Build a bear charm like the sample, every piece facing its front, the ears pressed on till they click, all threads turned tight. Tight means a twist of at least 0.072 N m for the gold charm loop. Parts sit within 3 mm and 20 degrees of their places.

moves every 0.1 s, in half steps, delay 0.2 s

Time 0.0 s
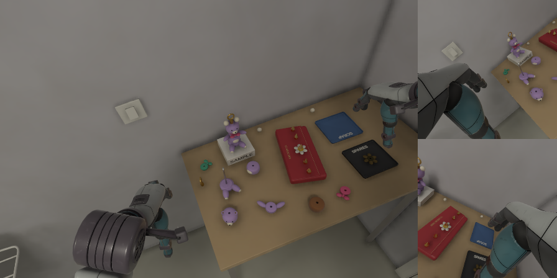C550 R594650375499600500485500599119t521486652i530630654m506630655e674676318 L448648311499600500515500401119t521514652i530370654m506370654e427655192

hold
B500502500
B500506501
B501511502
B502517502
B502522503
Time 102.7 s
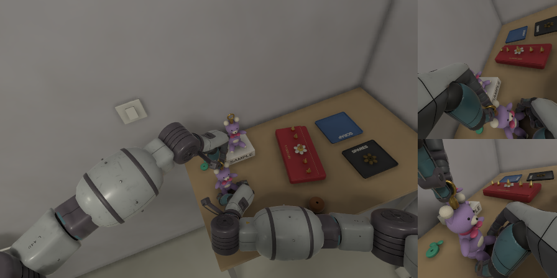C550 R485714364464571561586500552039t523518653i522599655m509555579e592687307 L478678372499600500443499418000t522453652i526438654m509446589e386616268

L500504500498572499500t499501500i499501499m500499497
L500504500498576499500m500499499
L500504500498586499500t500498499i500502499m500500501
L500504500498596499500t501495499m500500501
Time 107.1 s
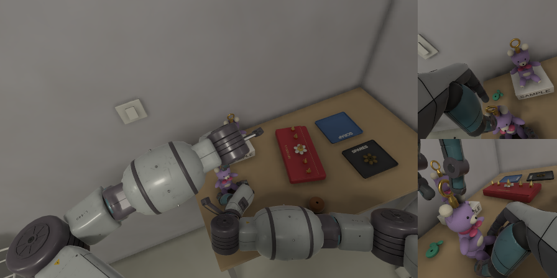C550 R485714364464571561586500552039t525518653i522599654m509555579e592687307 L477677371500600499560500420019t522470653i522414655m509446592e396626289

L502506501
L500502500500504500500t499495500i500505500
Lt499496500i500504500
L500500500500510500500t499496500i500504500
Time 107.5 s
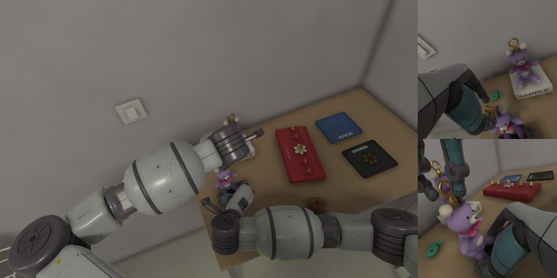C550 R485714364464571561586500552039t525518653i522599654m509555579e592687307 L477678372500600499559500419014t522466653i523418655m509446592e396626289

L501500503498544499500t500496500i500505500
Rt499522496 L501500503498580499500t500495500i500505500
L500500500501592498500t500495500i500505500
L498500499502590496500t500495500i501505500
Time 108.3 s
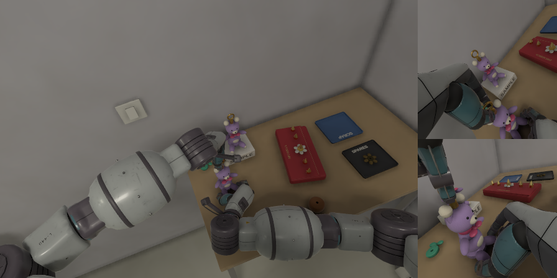C550 R485714364464571561586500552038t524518653i522599654m509555579e592687307 L478678372498600499481498402000t521457654i524428655m509446592e387617271

L499500502500566496500t501488497i501506498m500500498
L501500503499566497500t501482495i501511496m500501496e504498515
L501500503499568497500t501482494i502515494
L501498503499574497500t501491497i502511496m500500496
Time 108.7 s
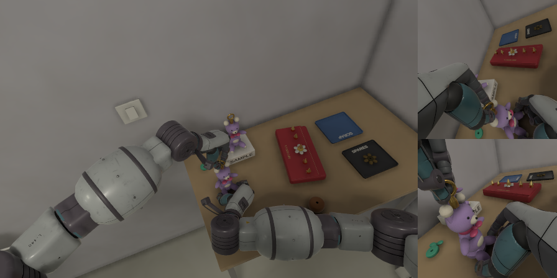C550 R485714364464571561586500552039t523518653i522599654m509555579e592687307 L478678372499600499435499424000t522455653i525431655m509446592e386616269

L502502501498576499500t500495499i501505498m500500496
L502502501498582499500m500500496
L502502501498594499500m500500496
L502502501497602501500t500496499i500504499m500499497
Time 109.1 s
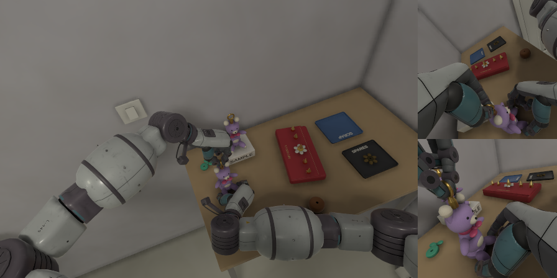C550 R485714364464571561586500552039t523518653i522599654m509555579e592687307 L478678372500600500405500467000t522449652i525436653m509446587e389618276

L503502499497604501500
L503502499497604501500t500499500i500502500m500499500e562528592
L501502498498602504500m500500502
L500502500498572504500m500500503
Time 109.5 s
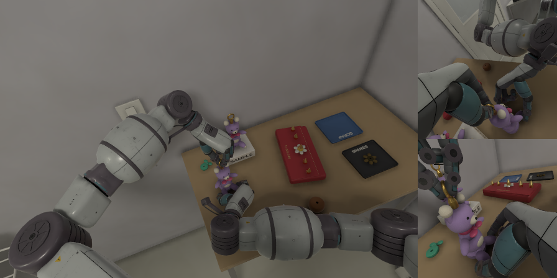C550 R485714364464571561586500551039t523518653i522599654m509555579e592687307 L479678372501600500408501539000t522449652i525436654m509446583e398626293

L500502500496532503500t500496499i500503499
hold
hold
Lt500497499m500500501
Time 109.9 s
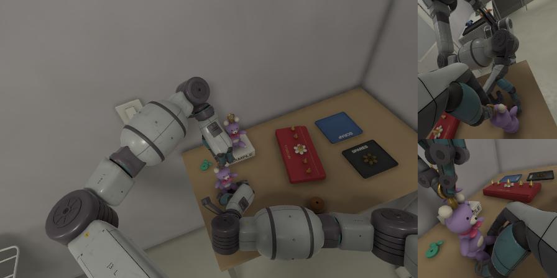C550 R485714364464571561586500552039t523518653i522599654m509555579e592687307 L479678372501600499440501580000t522449653i525436654m509445585e407629305

L500504500501498503500t500499500i500501500
Lt500501500i500499500m500500499
L498502499500490500500m500500499
L499502502500454500500t500501500i500499500
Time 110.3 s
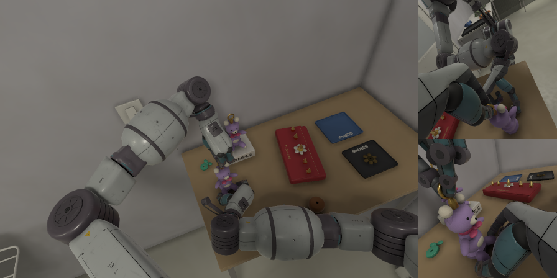C550 R485714364464571561586500552039t523518653i522599654m509555579e592687307 L479678372500600499439501580000t522449653i525436654m509445586e407629305

L499500502500416500500t500501500i500498500e451480436
L497500501500400500500t500502500i499497500
L495498502503396499500t501507500i499492500m500500501
L496498503503396499500t501512500i498486500m500500504
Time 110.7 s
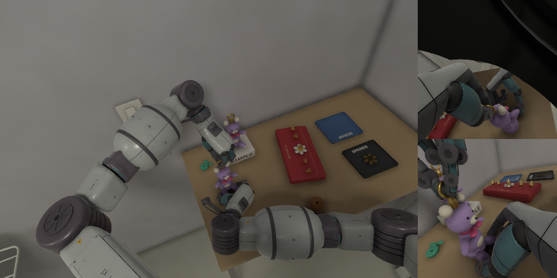C550 R485714364464571561586500552039t523518653i522599654m509555579e592687307 L479678372499600499417500556000t521451653i525435654m509445585e402627299

L497496501502400496500t501517500i498481500m500500506
L499496502504410497500t500515500i497479500m500500503
L497496501504420497500t500509500i498485500m500500503
L498498499503426499500t499503501i499497501m500500502
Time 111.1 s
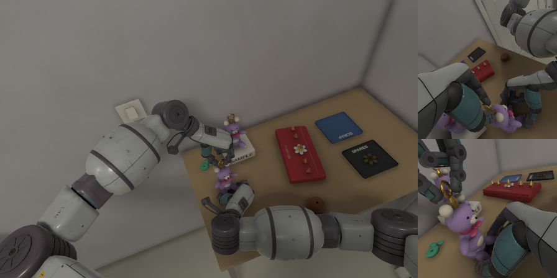C550 R485714364464571561586500552038t523518653i522599654m509555579e592687307 L479678372498600498401498483007t522462653i524422654m509446589e391621281

L498498499503430499500i501504501
L500498500503432499500i501506501
L500500500503432499500t500499500m500500501
L497500501502432501500
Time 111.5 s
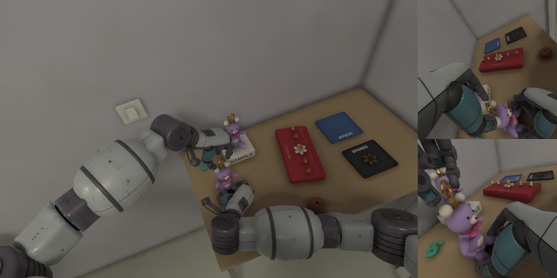C550 R485714364464571561586500552038t523518653i522599654m509555579e592687307 L478677372499600498426498432022t521470654i522411655m509446592e387616270

L497500501502432501500
L500500500502430501500e507504521
L500500500502422501500
L498498499501412503500
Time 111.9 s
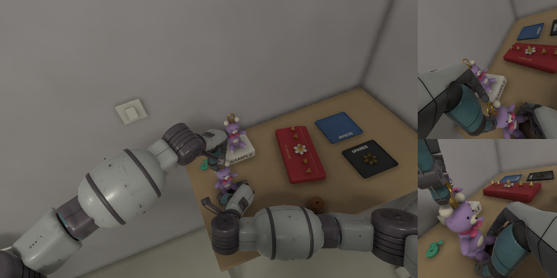C550 R485714364464571561586500552038t523518653i522599654m509555579e592687307 L478677372500600498469498405019t521470654i523414655m509446593e386616269

L498500499501406503500
L500500500501402503500
L500500500500428504500
L502498501500468504500
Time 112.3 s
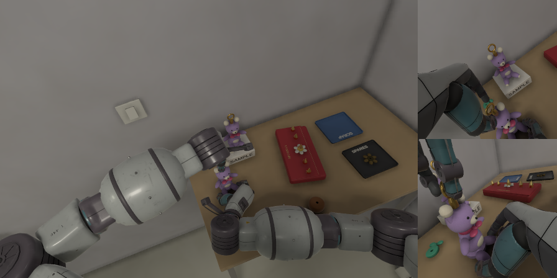C550 R485714364464571561586500552038t523518653i522599654m509555579e592687307 L477677372501600499531499405019t521470654i523414655m509446593e391621280

L500498500
L498500499
hold
hold
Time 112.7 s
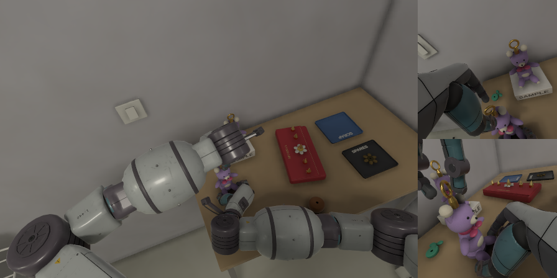C550 R485714364464571561586500552039t523518653i522599654m509555579e592687307 L478677372500600500560500420019t521470654i523414655m509446593e396626289

L498506499498458499500t500497500i500503500e526514539
L497510496500422500500t500494500i500506500
L500508500499436502500e544520561
L502504501498468504500t500495500i501506500e522504533
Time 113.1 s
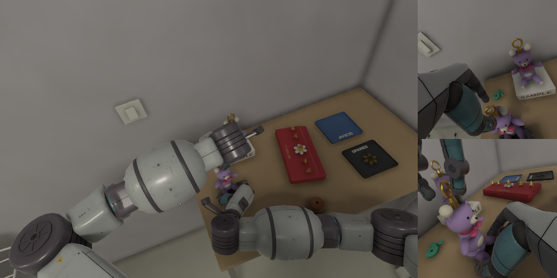C550 R485714364464571561586500552038t523518653i522599654m509555579e592687307 L477678371501600499569499428018t521469654i523414655m509446593e398627292

Lt500495500i501506500
L498500499499506502500t500495500i501506500
L499500502500544500500t500495500i501506500
L499500502500584500500t500495500i501506500
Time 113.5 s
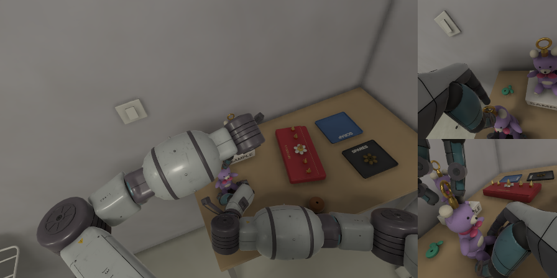C550 R485714364464571561586500552039t523518653i522599654m509555579e592687307 L477679371500600499588500452008t521463654i524422655m509446593e403629300

L498500499501602498500t500495500i501506500
L498500499500604496500t499499500i500506500
L500500500500600496500i500506500
L501498503502596496500t499496499i500503499
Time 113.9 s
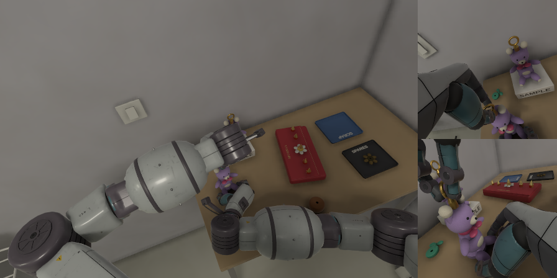C550 R485714364464571561586500552039t523518653i522599654m509555579e592687307 L477679372499600498553499415000t522457654i525429655m509446593e395624287

L501500503502586496500t500489497i501508497m500500497
L499500502503576495500t501483494i502513494m500501496
L499498502500572496500t502484494i503515493
L499500502500570496500t502490497i502510496m500500496
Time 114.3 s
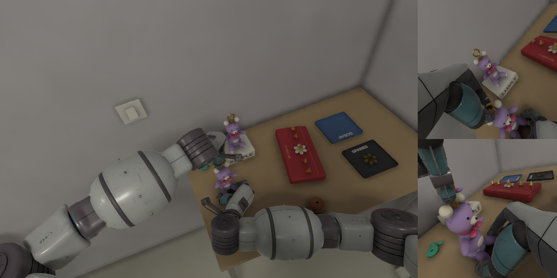C550 R485714364464571561586500552039t523518653i522599654m509555579e592687307 L478679372498600498485498401000t521455653i525433655m509446592e387617272

Rt502522497 L501502503500568496500t500496499i500504499m500500496
L499500502499566497500t500499500i500501500m500500496e503496512
L499502502499566497500m500499498
L501502503498572499500m500499500
